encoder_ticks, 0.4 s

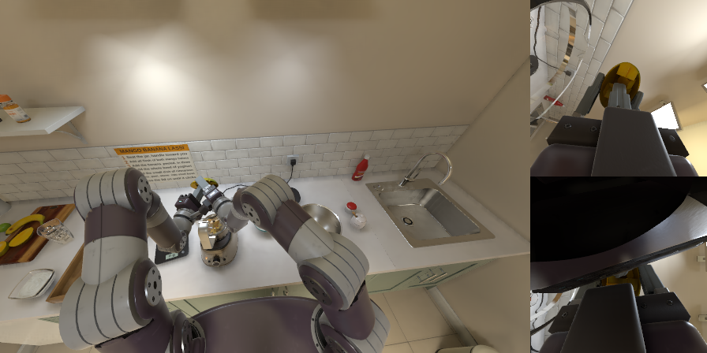R joints -39 33 29 93 3 -65 -104, 543 190 1360, 80 60 0, -13 18 98, 65. L joints 13 20 33 123 -26 -86 112, 528 195 1359, 97 -23 -2, 10 34 94, 0. Torso joints 992. Base. Head -6 43. Camera 26 -6 1873, 73 -7 -68, -10 -99 0
1603,2420,2383,3104,2080,1308,867,65,2195,2276,2424,3447,1748,1074,3325,0,992,0,0,2048,1982,2538

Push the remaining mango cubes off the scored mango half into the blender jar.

1602,2419,2384,3104,2080,1307,866,59,2109,2250,2428,3479,1930,1082,3328,0,992,0,0,2048,1982,2538
